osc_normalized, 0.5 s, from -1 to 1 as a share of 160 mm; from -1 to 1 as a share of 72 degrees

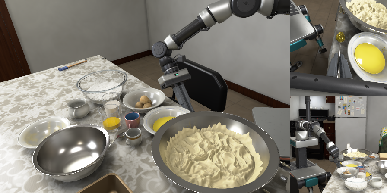R 573 138 27, -43 48 -77, 70 71 5, 9. Camera 511 952 561, 25 -84 -49, -97 -22 -10

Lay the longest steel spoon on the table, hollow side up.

[-0.007, 0.012, -0.022, 0.000, 0.000, 0.000, 0.99]
